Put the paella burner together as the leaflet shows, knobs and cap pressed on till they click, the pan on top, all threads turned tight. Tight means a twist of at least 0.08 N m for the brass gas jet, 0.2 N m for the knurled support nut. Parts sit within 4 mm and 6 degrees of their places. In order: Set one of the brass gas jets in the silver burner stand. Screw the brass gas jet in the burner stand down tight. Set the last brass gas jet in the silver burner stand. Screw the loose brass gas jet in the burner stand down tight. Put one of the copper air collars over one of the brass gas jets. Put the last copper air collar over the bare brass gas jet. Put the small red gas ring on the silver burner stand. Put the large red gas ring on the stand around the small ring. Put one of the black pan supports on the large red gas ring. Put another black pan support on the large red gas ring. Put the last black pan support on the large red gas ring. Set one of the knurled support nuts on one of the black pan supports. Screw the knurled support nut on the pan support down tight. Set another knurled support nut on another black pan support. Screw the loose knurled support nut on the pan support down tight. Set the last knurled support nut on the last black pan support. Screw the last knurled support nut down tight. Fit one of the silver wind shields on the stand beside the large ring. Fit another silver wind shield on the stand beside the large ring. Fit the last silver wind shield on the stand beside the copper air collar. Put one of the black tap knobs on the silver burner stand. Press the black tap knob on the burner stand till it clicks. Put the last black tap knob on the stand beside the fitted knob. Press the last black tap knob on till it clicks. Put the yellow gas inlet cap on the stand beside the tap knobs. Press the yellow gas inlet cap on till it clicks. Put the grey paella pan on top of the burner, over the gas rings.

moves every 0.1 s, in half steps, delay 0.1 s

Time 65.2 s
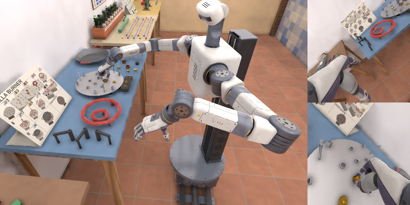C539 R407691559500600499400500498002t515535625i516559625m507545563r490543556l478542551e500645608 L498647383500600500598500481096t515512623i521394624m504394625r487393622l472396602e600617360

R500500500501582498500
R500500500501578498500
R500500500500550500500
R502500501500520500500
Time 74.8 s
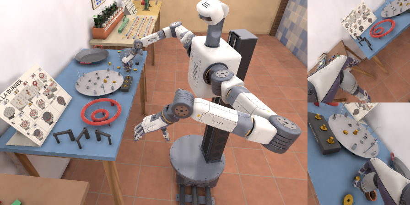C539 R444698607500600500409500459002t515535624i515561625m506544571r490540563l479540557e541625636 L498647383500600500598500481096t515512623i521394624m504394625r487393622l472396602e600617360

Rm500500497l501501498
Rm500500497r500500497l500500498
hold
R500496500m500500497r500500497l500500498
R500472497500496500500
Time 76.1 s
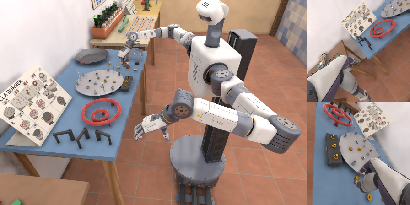C539 R439680595500600500432500427003t515536624i515561625m506545563r490542556l478542551e533630633 L498647383500600500598500481096t515512623i521394624m504394625r487393622l472396602e600617360

R483492457500462500500
R484494458500462500500
R484496458500462500500
R484498458500462500500
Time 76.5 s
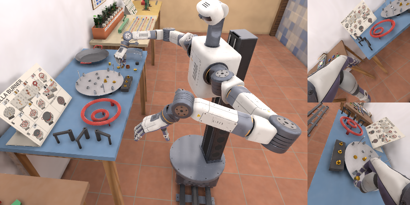C539 R436679587500600500451500413003t515536624i515561625m506545563r489543556l478542551e523635628 L498647383500600500598500481096t515512623i521394624m504394625r487393622l472396602e600617360

R483500459500462500500
R483498459500462500500
R484498458500462500500
R484498458500462500500
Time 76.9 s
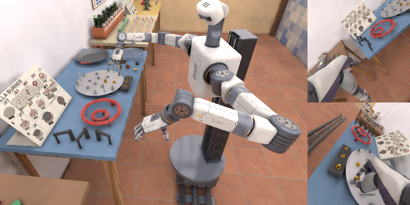C539 R432678578500600500480500402003t515536624i515561625m506545563r489543556l478542551e512639620 L498647383500600500598500481096t515512623i521394624m504394625r487393622l472396602e600617360

R484500458500462500500
R483500459500462500500
R483500459500462500500
R484500458500462500500
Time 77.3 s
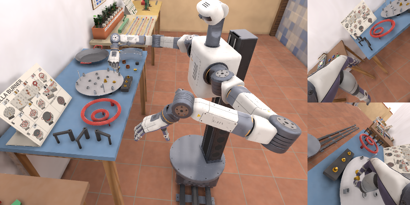C539 R429678570500600500504500400003t515536624i515561625m506545563r489543556l478542551e501640611 L498647383500600500598500481096t515512623i521394624m504394625r487393622l472396602e600617360

R484502458500462500500
R484508458502462501500
R485518461503464500500
R487532468501472498500e468496450
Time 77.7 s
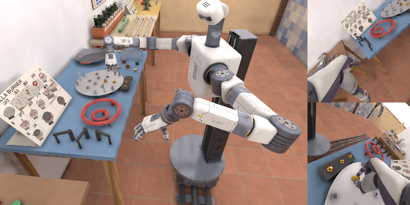C539 R426679562499600500530500405003t515536624i515561625m506545563r489543556l478542551e492640599 L498647383500600500598500481096t515512623i521394624m504394625r487393622l472396602e600617360

R491540478500480500500
R494528491
hold
R500500500500500500500
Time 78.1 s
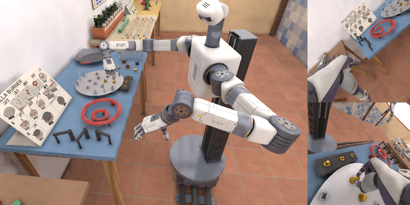C539 R424685558500600500542500409003t515536624i515561625m506545563r489543556l478542551e489640594 L498647383500600500598500481096t515512623i521394624m504394625r487393622l472396602e600617360

hold
R500500500
R502502501
R502508501
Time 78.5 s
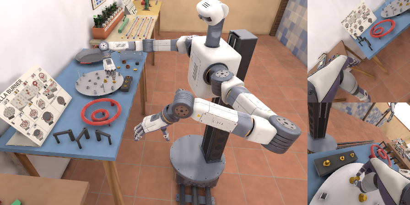C539 R424685558500600500542500409003t515536624i515561625m506545563r489543556l478542551e489641594 L498647383500600500598500481096t515512623i521394624m504394625r487393622l472396602e600617360

R503510500
R501510498
R500508500
R499508502
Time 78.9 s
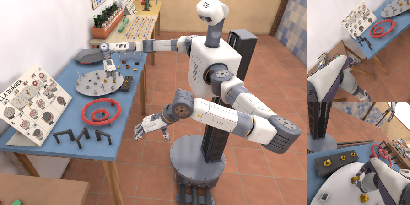C539 R424688558500600500542500409003t515536624i515561625m506545563r489543556l478542551e489641594 L498647383500600500598500481096t515512623i521394624m504394625r487393622l472396602e600617360

R500510500
R500510500
R500508500
hold
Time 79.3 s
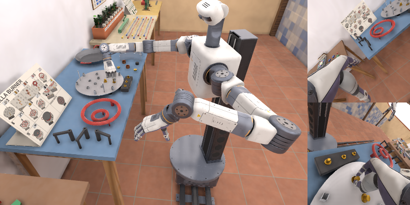C539 R424689558500600500542500409003t515535624i515561625m506545563r489543556l478542551e489642594 L498647383500600500598500481096t515512623i521394624m504394625r487393622l472396602e600617360

Rt502511497i502488496r500501500
Rt502512496i502487496
Rt502511497i502488497
Rt501510497i502491497m500500501
Rt500500499i500501499m500500502r500499501l500500501
Rt500495500i500505500m500500503r500499502l500499502
Rt497496500i503504500r500499503
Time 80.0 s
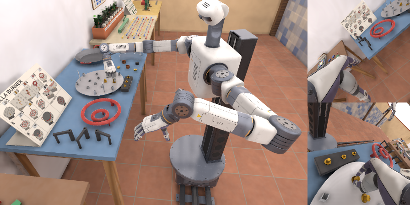C539 R424689558500600500542500409007t515532624i516564625m507545565r490542558l478541552e489642594 L498647383500600500598500481096t515512623i521394624m504394625r487393622l472396602e600617360

Rt492499500i507501500m500500502l501499502
Rt488504500i510497500m500500502r500500502l501500502
Rt489506500i509495500
Rt496507500i505494500m500500502r500500501
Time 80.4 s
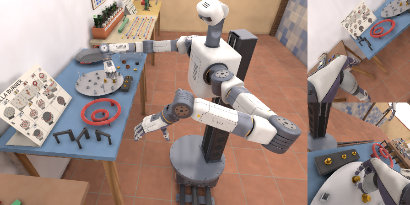C539 R424689558500600500542500409003t502535624i527561625m507545567r490542560l478541554e489642594 L498647383500600500598500481096t515512623i521394624m504394625r487393622l472396602e600617360

Rt504509499i499491498r500500501l500500501
Rt509511498i495489497
Rt511508499i495492498
hold
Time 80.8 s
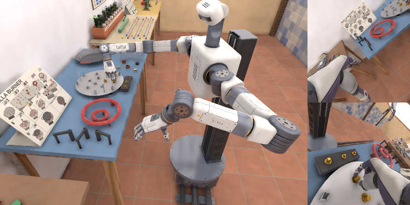C539 R424690558500600500542500409000t505539624i525555624m506545568r490542561l478541555e489642594 L498647383500600500598500481096t515512623i521394624m504394625r487393622l472396602e600617360

Ri497495498r500500501
Rt509508498i496494497m500500501
Rt510509497l501500501
Rt510510496i496493497
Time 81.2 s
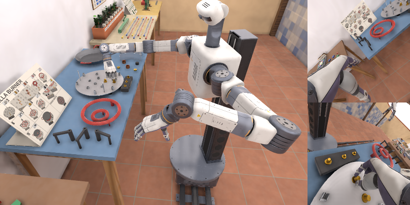C539 R424689558500600500542500409000t508536625i521558625m506545569r490542562l478541556e489642594 L498647383500600500598500481096t515512623i521394624m504394625r487393622l472396602e600617360

Ri496492497
Rt509512496
hold
Rt503501499i499501500
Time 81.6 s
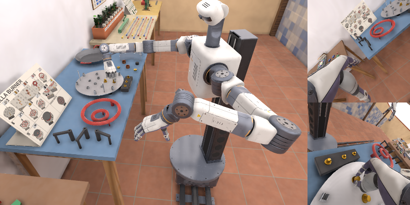C539 R424689558500600500542500409003t515535625i516560625m507545569r490542562l479541556e489642594 L498647383500600500598500481096t515512623i521394624m504394625r487393622l472396602e600617360

Rt501498499i499503500
Rt501496499i499505500
Rt499497500i500504500
Rt494498500i505502500
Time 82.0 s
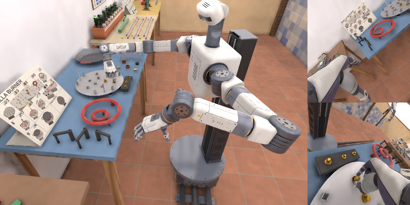C539 R424689558500600500542500409009t516531624i516565625m507545569r490542562l479541556e489642594 L498647383500600500598500481096t515512623i521394624m504394625r487393622l472396602e600617360

Rt489502500i510498500
Rt487506500i511495500
Rt492507500i507493500
Rt500509500i501492499
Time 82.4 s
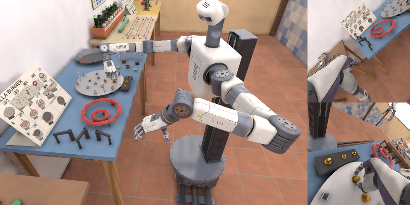C539 R424689558500600500542500409003t503535624i527561625m507545569r490542562l479541556e489642594 L498647383500600500598500481096t515512623i521394624m504394625r487393622l472396602e600617360

Rt507510499i496490498
Rt509511498i495489496
Rt510507499i496494498
R501500498
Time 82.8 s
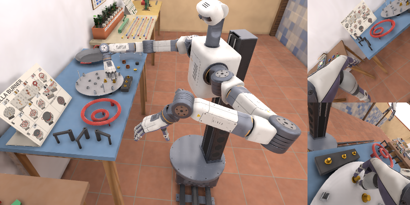C539 R424689558500600500542500409000t505538625i524555625m507545569r490542562l479541556e489642594 L498647383500600500598500481096t515512623i521394624m504394625r487393622l472396602e600617360

Rt510507498
Rt510508497i496494497
Rt511509497
Ri496493496
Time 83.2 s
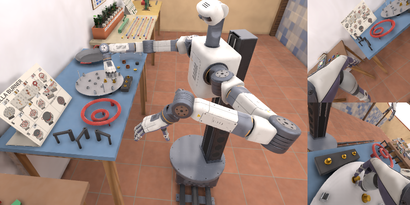C539 R424689558500600500542500409001t509536625i521558625m507545569r490542562l479541556e489642594 L498647383500600500598500481096t515512623i521394624m504394625r487393622l472396602e600617360

Rt510511496i497492496
Rt508512496i497491497
Rt507513496
Rt502499499i499502500
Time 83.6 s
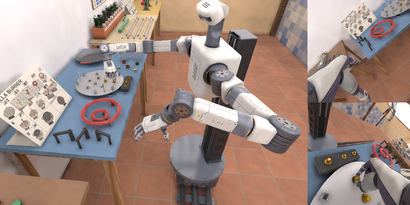C539 R424689558500600500542500409003t516535625i516560625m507545569r490542562l479541556e489642594 L498647383500600500598500481096t515512623i521394624m504394625r487393622l472396602e600617360

Rt500496500i499505500
Rt499496500
Rt496497500i503503500
Rt490500500i508499500
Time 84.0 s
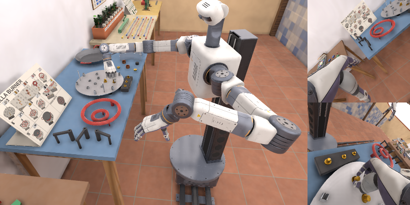C539 R424689558500600500542500409009t514531624i517565625m507545569r490542562l479541556e489642594 L498647383500600500598500481096t515512623i521394624m504394625r487393622l472396602e600617360

Rt487504500i511496500
Rt489506500i510494500
Rt497508499i504493499
Rt505510499i498491498
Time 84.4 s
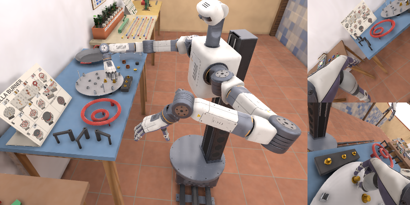C539 R424689558500600500542500409000t503538624i527558625m507545569r490542562l479541556e489642594 L498647383500600500598500481096t515512623i521394624m504394625r487393622l472396602e600617360

Rt509512498i494489497
Rt510508499i495493498
Rt510507499
hold
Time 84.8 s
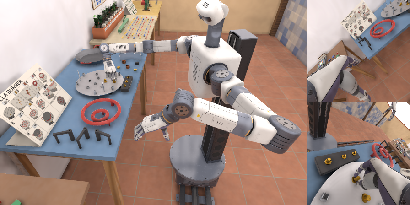C539 R424689558500600500542500409000t506538625i523556625m507545569r490542562l479541556e489642594 L498647383500600500598500481096t515512623i521394624m504394625r487393622l472396602e600617360

Rt510508498i497494498
Rt510509497i496494497
Rt511510497i496493497
Rt510511496i496492496
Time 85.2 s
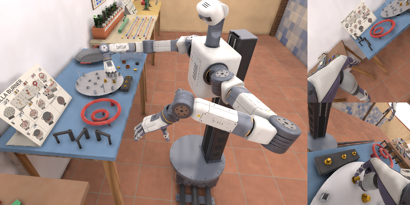C539 R424689558500600500542500409002t510535625i519559625m507545569r490542562l479541556e489642594 L498647383500600500598500481096t515512623i521394624m504394625r487393622l472396602e600617360

Rt510512496
Ri499490497
Rt504500499i499501500
Rt502498499i499504500
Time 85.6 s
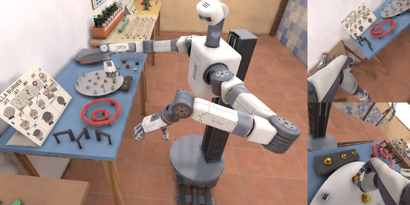C539 R424689558500600500542500409005t515534625i516561625m507545569r490542562l479541556e489642594 L498647383500600500598500481096t515512623i521394624m504394625r487393622l472396602e600617360

Rt501496499i499505500
Rt498497500i501504500
Rt493499500i506501500
Rt488503500i510497500
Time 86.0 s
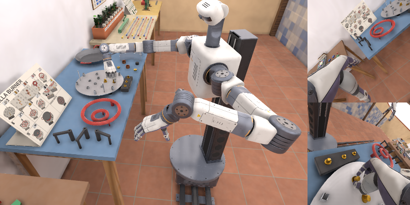C539 R424689558500600500542500409009t511531624i519565625m507545569r490542562l479541556e489642594 L498647383500600500598500481096t515512623i521394624m504394625r487393622l472396602e600617360

Rt488506500i511494500
Rt493507500i506493500
Rt502509500i500492499
Rt508511498i496489497
